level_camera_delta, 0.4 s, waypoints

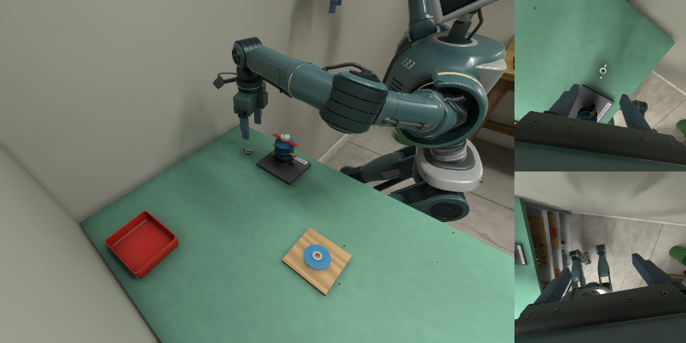R 265 185 1002, 0 100 0, 39 0 92, 110. L -30 409 606, -1 100 0, 41 0 91, 74. Base. Camera 521, -2 70 71, 100 3 0

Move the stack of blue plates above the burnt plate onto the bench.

R500500500 L561461463499500500502 B500500500
